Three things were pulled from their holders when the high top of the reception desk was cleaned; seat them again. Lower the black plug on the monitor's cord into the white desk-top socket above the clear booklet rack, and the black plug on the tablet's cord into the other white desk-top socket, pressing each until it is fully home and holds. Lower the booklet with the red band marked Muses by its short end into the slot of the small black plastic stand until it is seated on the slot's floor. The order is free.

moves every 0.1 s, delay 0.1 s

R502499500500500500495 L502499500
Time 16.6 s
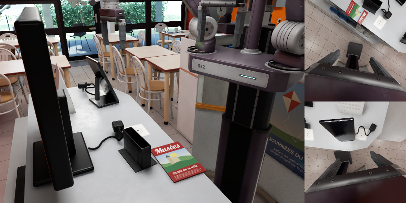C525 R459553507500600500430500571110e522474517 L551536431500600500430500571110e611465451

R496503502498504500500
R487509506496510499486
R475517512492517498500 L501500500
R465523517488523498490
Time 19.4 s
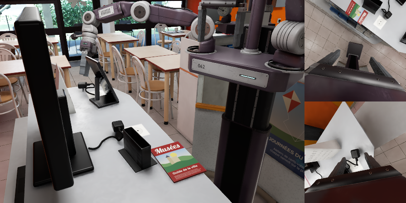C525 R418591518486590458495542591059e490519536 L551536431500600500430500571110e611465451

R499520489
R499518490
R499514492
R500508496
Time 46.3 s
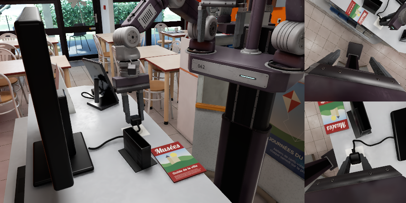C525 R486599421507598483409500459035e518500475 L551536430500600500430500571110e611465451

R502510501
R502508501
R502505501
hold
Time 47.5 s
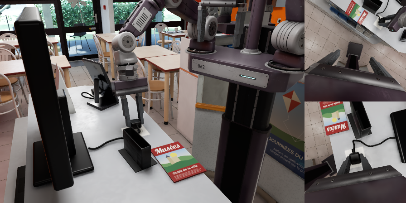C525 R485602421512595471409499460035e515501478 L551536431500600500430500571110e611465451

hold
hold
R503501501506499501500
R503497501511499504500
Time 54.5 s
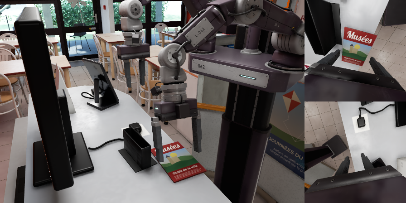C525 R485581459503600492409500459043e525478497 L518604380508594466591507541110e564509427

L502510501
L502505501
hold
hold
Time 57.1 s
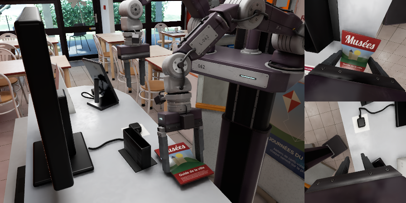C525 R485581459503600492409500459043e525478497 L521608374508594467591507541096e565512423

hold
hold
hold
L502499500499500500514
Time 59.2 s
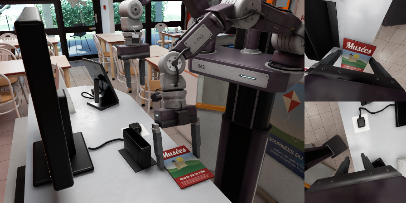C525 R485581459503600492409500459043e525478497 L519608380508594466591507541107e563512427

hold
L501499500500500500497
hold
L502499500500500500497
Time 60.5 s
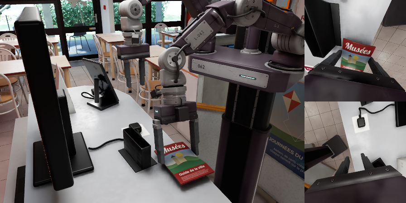C525 R485581459503600492409500459043e525478497 L518602380506594467590510543099e566506427

L489472503505483522500
L487473504506482524500
L486473504506481524500
L485473503506481524500
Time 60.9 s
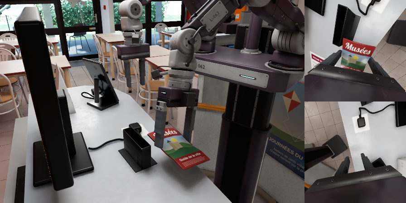C525 R485581459503600492409500459043e525478497 L513592381486595471573530562099e572496427

L484473503506481524500
L484474504506481524500
L483474504507481524500
L483474504508481524500
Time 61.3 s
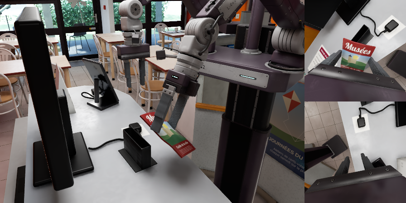C525 R485581459503600492409500459043e525478497 L505580383459586471534544583099e580485430

L483474503508482524500
L483476504507482523500
L485480503507484521500
L486482504507486519500
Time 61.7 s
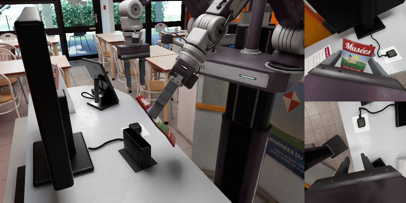C525 R485581459503600492409500459043e525478497 L499571383442574467500541591099e583482432

L486484504507486519500
L485484504508485521500
L486485503509483523500
L487488502509483524500
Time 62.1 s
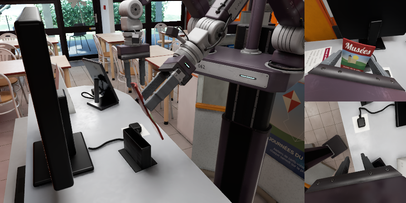C525 R485581459503600492409500459043e525478497 L491564384429557458466524591098e581482435

L489494502508484522500
L493502501506488517500
L496507500504493510500
L499505500501497505500
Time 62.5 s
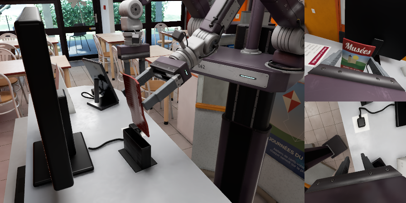C525 R485581459503600492409500459043e525478497 L487562385425542449445504583098e577485436

L501501500
L502500501500500500500
hold
hold
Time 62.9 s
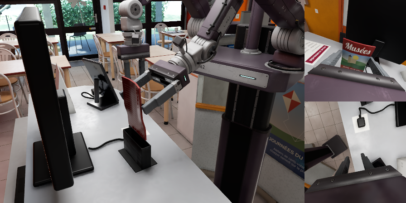C525 R485581459503600492409500459043e525478497 L487564385425540447442500582098e575487436

hold
L500506500
L500514500500499499500
L500519500
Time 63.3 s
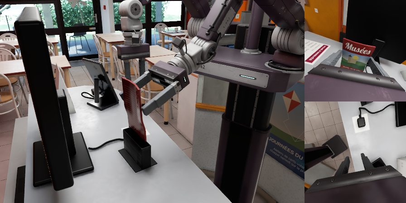C525 R485581459503600492409500459043e525478497 L486567385426540447442500581098e574489435

L501521501500500499500
L501524501501500498500
L501526500501500498500
L501525500501500498500
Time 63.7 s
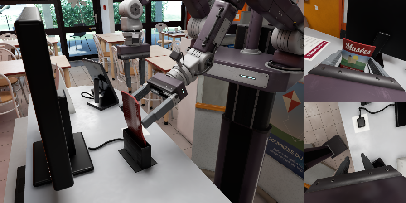C525 R485581459503600492409500459043e525478497 L486576385427542447442501581098e570493434

L501522500
L501515500501500499500
L502510501
L502504501
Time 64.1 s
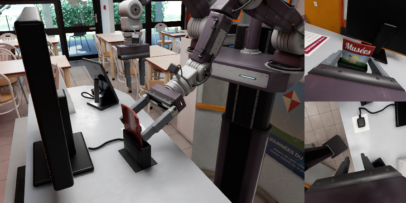C525 R485581459503600492409500459043e525478497 L486584384427544447442501581098e567499433

hold
hold
L501499500500500500512
hold
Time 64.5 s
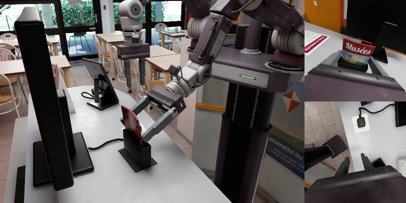C525 R485581459503600492409500459043e525478497 L486585385428544447442501581098e566500433

hold
hold
L506496503
L514491509
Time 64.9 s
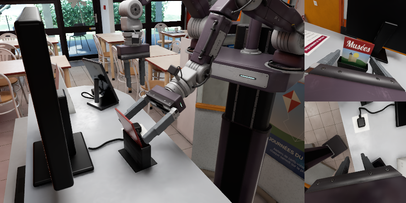C525 R485581459503600492409500459043e525478497 L486585385428545447442501581110e566500433

L521487514
L525484517
L528479517500500499500
L531472515
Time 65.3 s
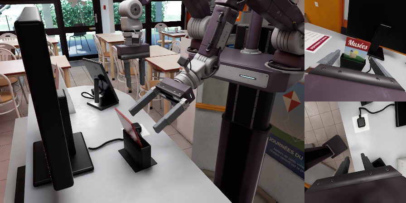C525 R485581459503600492409500459043e525478497 L494579391427545448442501581110e570493436

L529470512
L523474509
L515482505500500501500
R501499500 L508491502
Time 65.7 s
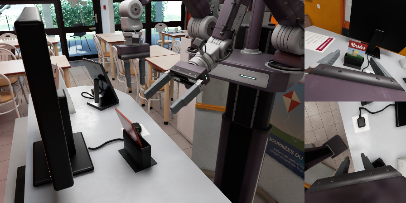C525 R485581459503600492409500459043e525478497 L504568395428545448442501581110e580482440

hold
hold
hold
hold
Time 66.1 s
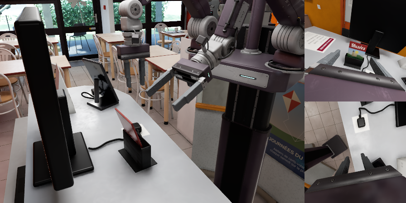C525 R485581459503600492409500459043e525478497 L505567395427545448442501581110e582480441

hold
hold
hold
hold
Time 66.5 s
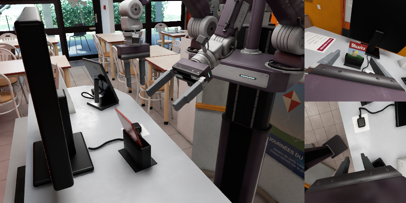C525 R485581459503600492409500459043e525478497 L505567396427545448442501581110e582480441

hold
hold
hold
hold
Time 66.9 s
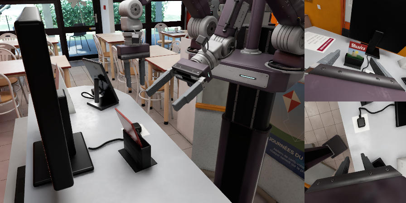C525 R485581459503600492409500459043e525478497 L505567395427545448442501581110e582480441

hold
hold
hold
hold
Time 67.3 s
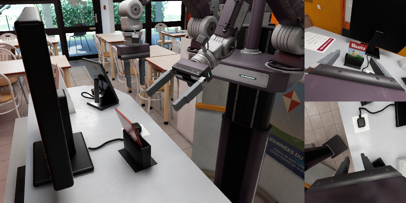C525 R485581459503600492409500459043e525478497 L505567395427545448442501581110e582480441

done
